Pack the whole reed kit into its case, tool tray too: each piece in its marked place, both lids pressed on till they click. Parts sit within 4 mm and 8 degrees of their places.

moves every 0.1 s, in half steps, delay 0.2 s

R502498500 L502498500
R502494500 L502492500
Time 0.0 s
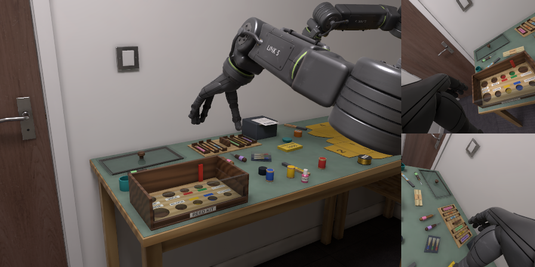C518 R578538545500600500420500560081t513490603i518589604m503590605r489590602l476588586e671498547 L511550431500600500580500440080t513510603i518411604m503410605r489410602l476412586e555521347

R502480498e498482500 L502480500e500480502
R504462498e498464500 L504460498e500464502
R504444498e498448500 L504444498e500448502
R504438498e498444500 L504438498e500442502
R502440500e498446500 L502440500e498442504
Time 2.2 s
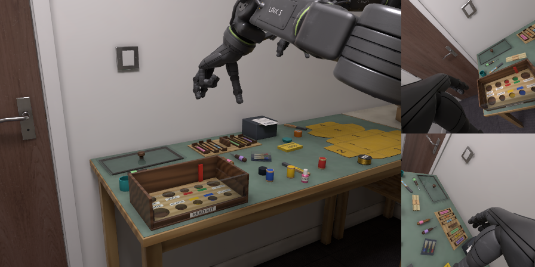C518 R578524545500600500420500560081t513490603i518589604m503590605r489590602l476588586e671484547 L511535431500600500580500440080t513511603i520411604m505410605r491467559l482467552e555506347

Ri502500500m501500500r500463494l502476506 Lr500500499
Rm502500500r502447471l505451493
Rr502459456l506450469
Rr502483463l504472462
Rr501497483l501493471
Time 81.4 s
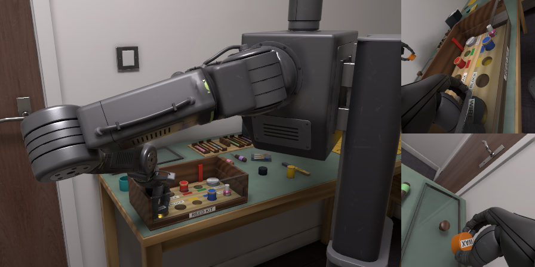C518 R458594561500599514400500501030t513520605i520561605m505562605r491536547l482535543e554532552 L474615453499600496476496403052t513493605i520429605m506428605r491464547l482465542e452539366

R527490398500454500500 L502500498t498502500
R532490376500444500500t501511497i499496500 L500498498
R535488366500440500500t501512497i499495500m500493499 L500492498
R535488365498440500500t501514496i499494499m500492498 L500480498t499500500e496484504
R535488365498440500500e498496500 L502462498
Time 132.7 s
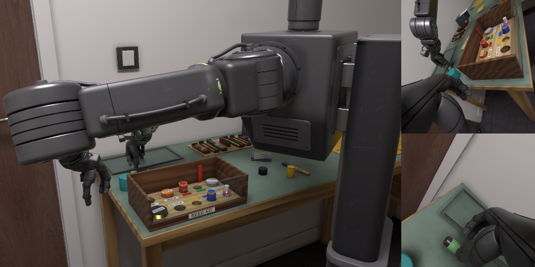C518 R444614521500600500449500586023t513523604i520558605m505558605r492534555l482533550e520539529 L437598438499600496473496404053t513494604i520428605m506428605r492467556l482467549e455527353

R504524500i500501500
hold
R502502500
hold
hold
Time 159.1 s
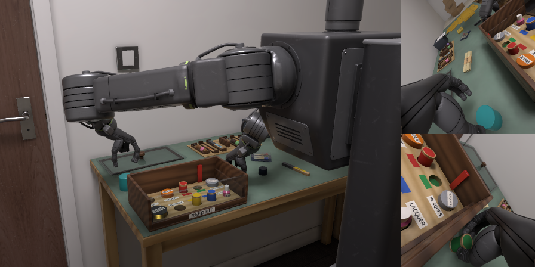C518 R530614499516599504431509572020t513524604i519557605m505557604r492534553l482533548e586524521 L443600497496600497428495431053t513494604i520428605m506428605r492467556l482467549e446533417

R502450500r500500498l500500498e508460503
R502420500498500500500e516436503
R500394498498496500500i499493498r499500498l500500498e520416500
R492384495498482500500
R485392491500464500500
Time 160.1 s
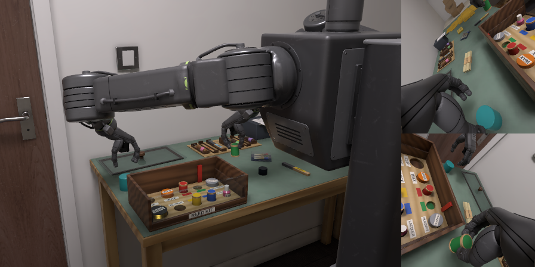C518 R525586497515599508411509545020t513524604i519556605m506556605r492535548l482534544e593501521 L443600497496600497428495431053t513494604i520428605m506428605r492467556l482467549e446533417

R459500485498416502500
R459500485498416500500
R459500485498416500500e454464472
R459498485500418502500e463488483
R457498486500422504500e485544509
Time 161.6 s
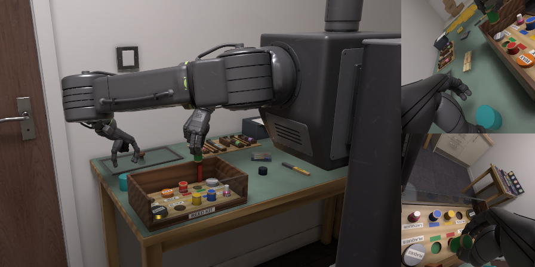C518 R498588489490599512468508405020t513524604i519556605m506556605r492535547l482534543e578523518 L443600497496600497428495431053t513494604i520428605m506428605r492467556l482467549e446533417

hold
hold
R504520500498496500500
R506542501496494500500
R506560501496494500500e489542491
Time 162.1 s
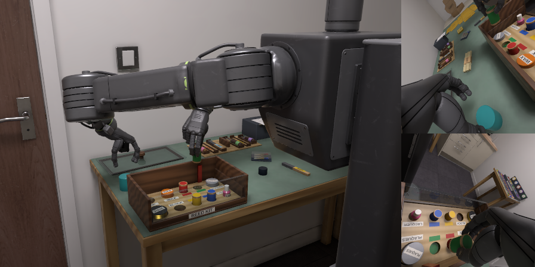C518 R498588489490599512470508405020t513524604i519556605m506556605r492535547l482534543e578524518 L443600497496600497428495431053t513494604i520428605m506428605r492467556l482467549e446533417

R506566501e491540491
R504566500e489540489
R504564498500500500500e493540489
R502556498
R504548498
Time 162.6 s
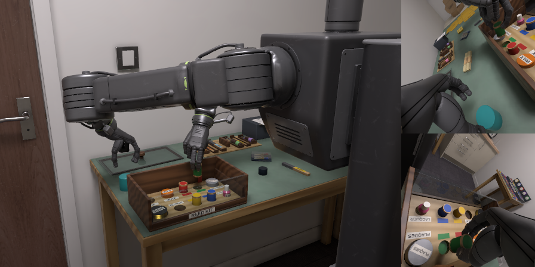C518 R499602489490599509473506404020t513524604i519556605m506556605r492535547l482534543e576533516 L443600497496600497428495431053t513494604i520428605m506428605r492467556l482467549e446533417

R502528500
hold
hold
hold
R504500498
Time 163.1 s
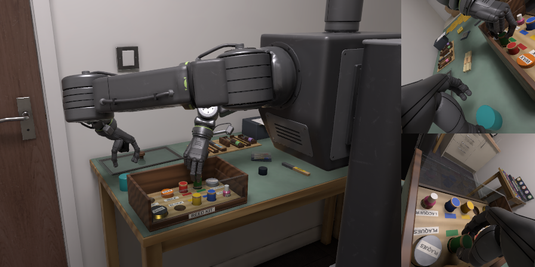C518 R499609489490599510473507404020t513524604i519556605m506556605r492535547l482534543e575537515 L443600497496600497428495431053t513494604i520428605m506428605r492467556l482467549e446533417

R504502498
R504508498
R504512498
R504516498
R502518498
R502512498
hold
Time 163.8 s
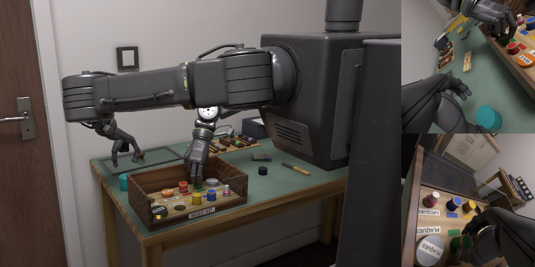C518 R499611489490599509473506404020t513524604i519556605m506556605r492535547l482534543e575539514 L443600497496600497428495431053t513494604i520428605m506428605r492467556l482467549e446533417

hold
hold
Rt501506499i500496499m500497499r500501500 L500518496
R504500498t499500500i500499500m500499500r500500499 L496538496500498500500
Rt500499500i500501500m500501500r500499500 L496550496
R502502500t500499500i500502500m500502500r500499500 L498548498
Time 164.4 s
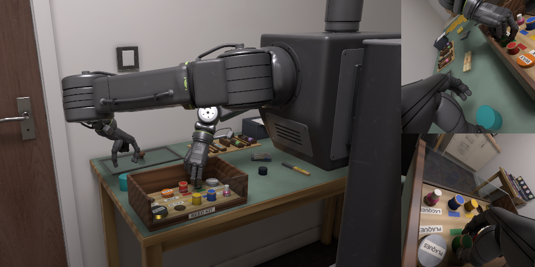C518 R499612489490599510473507404020t513523604i520556605m506557605r492535547l482534543e575539514 L443601497496600497428495431053t513494604i520428605m506428605r492467556l482467549e447535417

R502500500t500499500i500503500m500503500 L502542498
Rt500498500i500503500m500503500 L504536498
R504494498i500503500r500501500 L502522498
R504486498t500497500r500500502l500500502
R502472498r500500504l500499503
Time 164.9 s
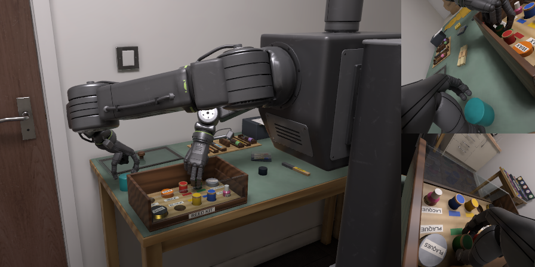C518 R499613489490599510473507404026t512521604i520559605m506560605r492534548l482534543e575540514 L442611497497600496429495430053t513494604i520428605m506428605r492467556l482467549e448540419

R502454498e503470508
R502426498t500499500l500499504e505454512 L504498498
R502408500m500501500r500500502e509444515
R502414498l500500503e507452511
R504438498r500500502e505468506
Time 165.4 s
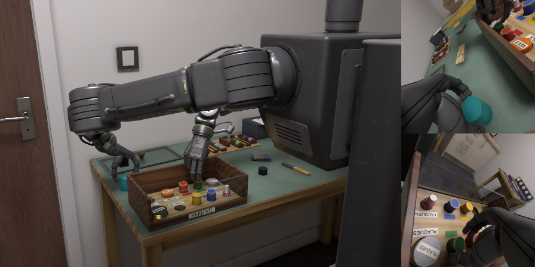C518 R499604489490599510473507404030t512518604i520561605m506561605r492534552l482533548e577532516 L442612497497600496429495430053t513494604i520428605m506428605r492467556l482467549e448540419

R504466498r500500502e502484502
Re500494500
Rr500500502
hold
hold
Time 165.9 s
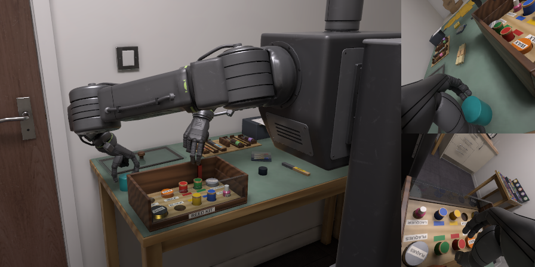C518 R499594489490599510473507404031t512518604i520561605m506562605r492534554l482533550e577527517 L442612497497600497429495430053t513494604i520428605m506428605r492467556l482467549e449540419

hold
hold
L504496500
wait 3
R518482505498502500500t500502500i500497500m500497500 Lt500496500i500503500m500503500
R537468515498508500500t501503500i500498500m500498500 L504500498t500491500i500509500m500508500
R571472534498516500500t501508499i500496499m499496499r500500498l501500499 Lt500498500i500502500m500503500
R600488549496524498500t500501500i500499500m500499500r499500500l501500500e601482539 Lt500494500i500503500m500502500r500500499
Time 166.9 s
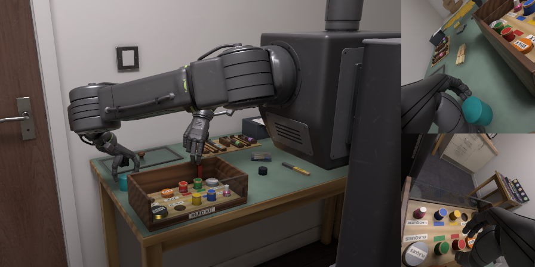C518 R500592490490599509472506404028t512519604i520560605m506560605r492534556l482533550e580526519 L442612497497600497429495430050t513492604i520430605m506430605r492467556l482467549e449539419

R620504558496528496500e619488536 Lt500499500i500502500m500502500
R627510561494528496500r500500501l500500501e628488529 Lt500496500i500505500m500505500
R627516563494530496500e633494519 L502490498t500496500i500505500
R627520561494530496500e632502509 L502480498t500501500i500502500m500502500
R627526561494530496500e631508499 L502464496500502500500t500494500
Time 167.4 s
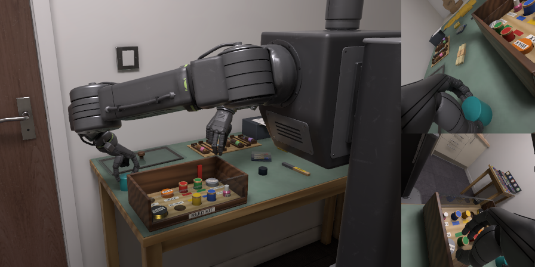C518 R521591500493599508456504410025t513521604i520558605m506559605r491534555l482533550e605523526 L442612497497600497429495430039t513487604i520436605m506436605r492467555l482467549e449540419

R627530561494528496500e623510490 L507450493502508500500t501488498i499504499m500504499r500500498l501500498
R627534561494528496500e618514482 L518426475500526500500t501483497i499506499m500506498
R625534561494528498500e617512474 L534404459500546498500t501485497i499507499r500500497
R626534559494530498500 L543390443500564498500t501485497i499509499m499508498l500500498
R624532559496530498500 L550392434500574498500r500500498e488452471
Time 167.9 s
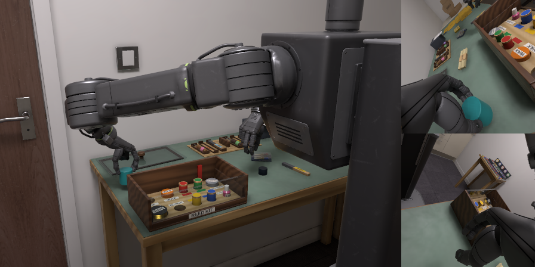C518 R548597514497600505438502422025t513521604i520558605m506559605r492534556l482533550e632525523 L444603495496600497423495436036t513485604i520436605m506436605r492467553l482467548e446534415

R624532559496528498500 L552416430500580500500r500500498l500500498e492452479
R621532560496528498500 L554446426498584500500m500508498r500500498e495448490
R614530556494526498500 L556474426498586500500e496452498
R596526546496522498500e540506477 L554492426498586498500r500500498l500499498e499444506
R564516529498514498500e532508479 L550506432498578498500e503448512
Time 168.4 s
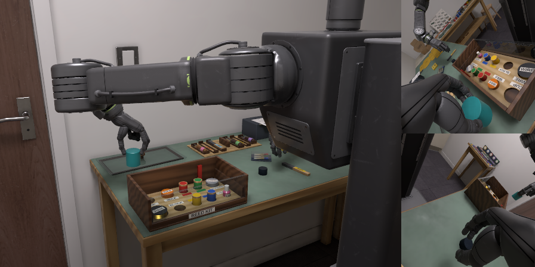C518 R574604526498600502423500437025t513521604i520558605m506559605r492534556l482533550e653527515 L454585481495600500401495486036t513485604i520436605m505437605r492467550l482467545e444523409

L541512441498566498500e505452516
R510500503 L528510458498544498500
Lt500485497r500499499l500499499
hold
hold
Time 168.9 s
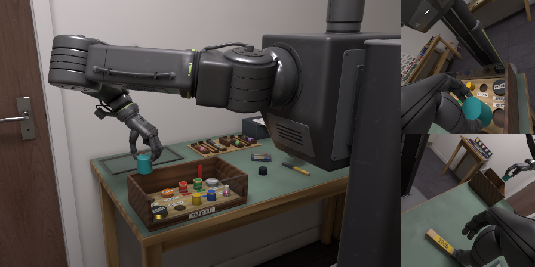C518 R585607531499600500418499443025t513521604i520558605m506559605r492534556l482533550e657528512 L463586469496600502406496533036t513485604i520436605m505437605r492467549l482466544e445515410

hold
Lr500499499
hold
L500500498
R498500496 L500500498500502500500
Lr499499500
hold
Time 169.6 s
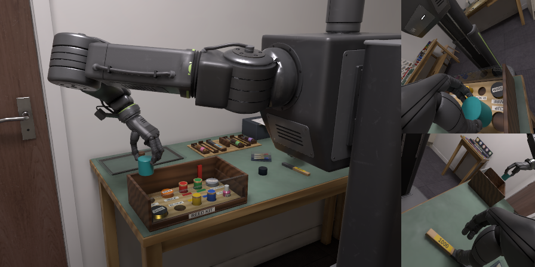C518 R585607531499600500418500443025t513521604i520558605m506559605r492534556l482533550e657528512 L463586469497600501406496535036t512485604i520436605m505437605r492465547l482465543e445515411

R500498498
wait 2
R502518500498502500500
R502538500498504500500
R502550500
R500550498
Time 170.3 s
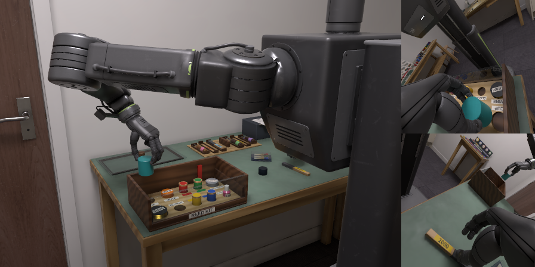C518 R584610531499600500417499444025t513521604i520558605m506559605r492534556l482533550e656529512 L463586469497600501407496535036t512485604i520436605m505437605r491464547l481465543e445515411

R500544498
R500536498
R502522498
R502510498e490502505
hold
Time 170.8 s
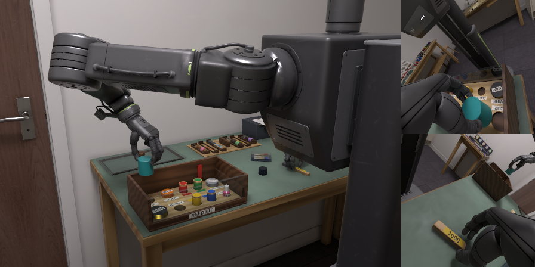C518 R584619531500600499417499445025t513521604i520558605m506559605r492534556l482533550e653533513 L463586469497600501407496535036t512485604i520436605m505437605r491464547l481465543e445515411

hold
L500500498
hold
Rt500505500i500495500m500495500
R500500498
Ri500495500m500495500
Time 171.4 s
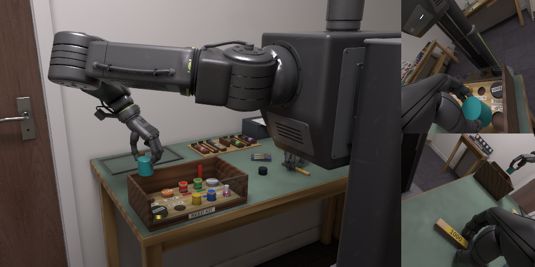C518 R585619531500600499417499445023t513522604i520557605m506558605r492534556l482533550e653533514 L463586469497600501407496535036t512485604i520436605m505437605r491464547l481465543e445515411

Rt500504500i500495500m500495500
R500500498i500495500m500495500
Rt500504500i500495500m500495500
R500494498t500502499i500498499m499499499
R500486498t501509497i499497498m499497498r500500498l500500499
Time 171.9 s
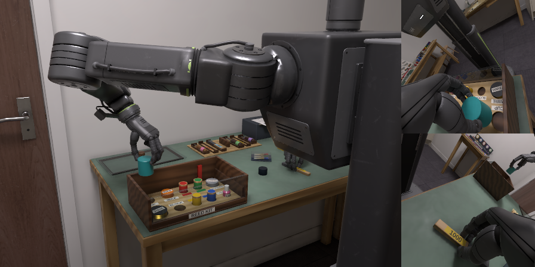C518 R584619531499600499417499445012t513526605i520550606m506551606r492534556l482533550e653533514 L463586469497600501407496535036t512485604i520436605m505437605r491464547l481465543e445515411

R502478498t502514495i499494497m499495497l501500498
R502472498t502515495m500494497r500500497
R502464498i499493498l501500498
R500452498t501513496r500500498l500500498
R500452500r500500498l500500498
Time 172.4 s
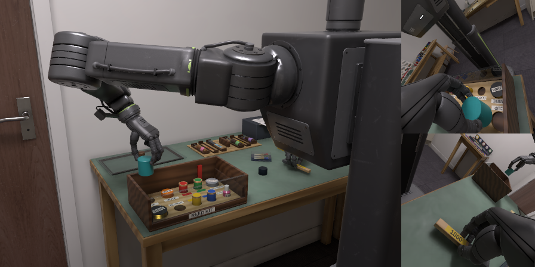C518 R585615531500600499417499445010t513528604i520550605m505550605r492534553l483533548e654531513 L463586469497600501407496535036t512485604i520436605m505437605r491464547l481465543e445515411

R500468498r500500498l500500498
hold
Rr500500498l500501498
hold
hold
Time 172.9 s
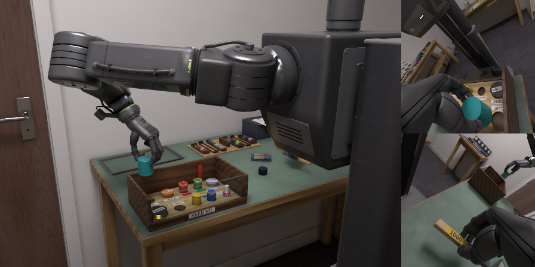C518 R585609531499600499417499445010t513528604i520550605m506550605r492534549l482534545e656529512 L463586469497600501407496535036t512485604i520436605m505437605r491464547l481465543e445515411

Rr500501498l500501499 L500520496500502502500
L499542494502504502500
L499560494
L498564496
L500566498500502500500
Rr499501499l500501499 L500564498
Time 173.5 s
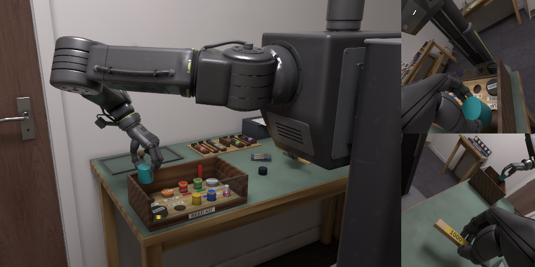C518 R585609531499600499417499445010t513528604i520550605m506550605r492535548l482535544e656529512 L463595469496600502407495537036t512485604i520436605m505437605r491464547l481465543e445518413

L502558498
L502546498
L502528498
hold
hold
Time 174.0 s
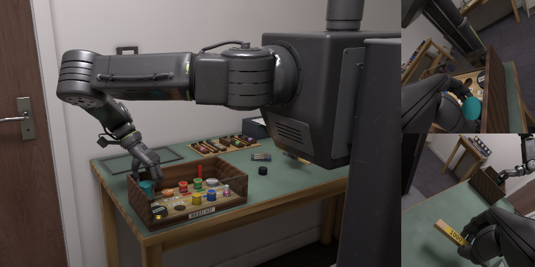C518 R585609531500600499417499445010t513528604i520550605m506550605r491536547l482535543e656529512 L463606469496600502407496538036t512485604i520436605m505437605r491464547l481465543e445524416

L500500498
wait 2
L502500496
L502502496
R500498498 L502506496e501498506
L502512496
L500516498
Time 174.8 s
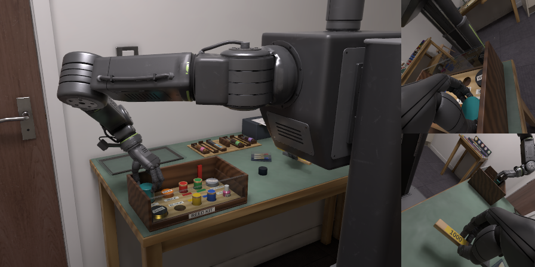C518 R585609531499600499417499445010t513528604i520550605m506550605r491536547l482535543e656529512 L463607468496600502407496537036t512485604i520436605m505437605r491464547l481465543e445525416

L500518498
L500514498
hold
hold
hold
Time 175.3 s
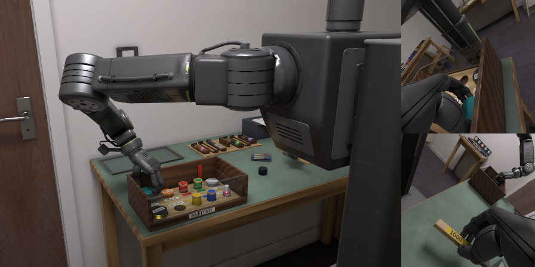C518 R584609531500600499417499445010t513528604i520550605m506550605r491536547l482535543e656529512 L463611468496600502407496538036t512485604i520436605m505437605r491464547l481465543e446526418

R485494517500506498500 Lt500493499i499505499m501504499
R467490539500514498500e468496521 Lt501500500i500499500m500501500
R444484568502522498500e443496535 Lt500501500m500499500
R430482586502528500500e435498537 Lt500501500i500498500m500498500
R422478596502532500500e422500540 L500502498t500501500i500497500m500497500
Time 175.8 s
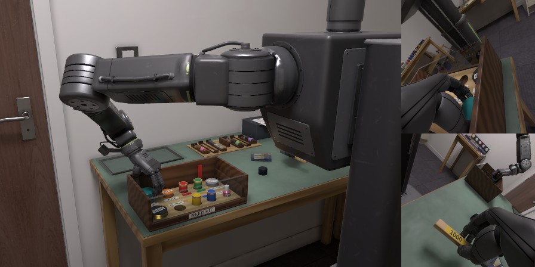C518 R580608537500600499413500450010t513528604i520550605m506550605r491536547l482535543e652529515 L463611468496600502407495538038t512487604i520436605m505436605r491464547l481465543e446526417

R420478598502534500500e417504537 L500500498t500502500i500497500m500497500
R426478590502532500500e417502533 L500494498t500504500i500496500m500496500r500500502l501502502
R437480577502526500500 L500486498r500501503l500501502
R460486551502518500500 L502476498r501502504l500502505
R480492524i498492497m500495498r500501500 L502462498t501501500r500501505l500500503
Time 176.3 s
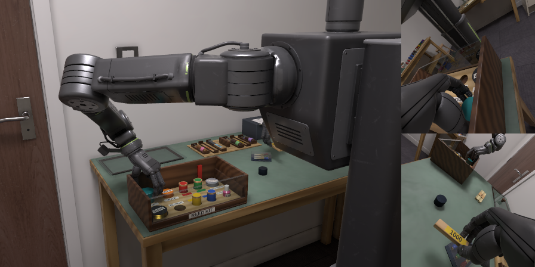C518 R564604557501600499404500470010t513528604i520550605m506550605r491536547l482535543e636529522 L463610468496600502407496538047t512490604i520431605m505431605r491465549l482466544e446525417

L502438498l500500502
Re496504502 L502420496r500500503l501500501e495464484
L502418498l500500501e497460486
L500430498r500500502l500500501e499466490
L500456498l500500501e499484492
